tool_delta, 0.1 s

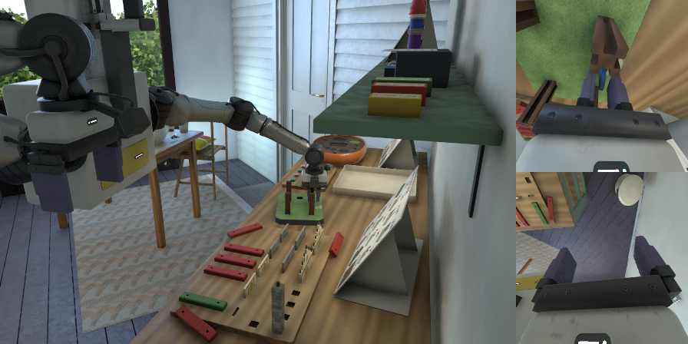R -229 189 487, 0 100 0, -27 0 -96, 94. L 203 623 1440, 0 100 0, 99 0 -11, 22. Base. Camera 690, -1 34 94, 100 2 0

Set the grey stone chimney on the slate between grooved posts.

R500500500 L501500481 B500500500
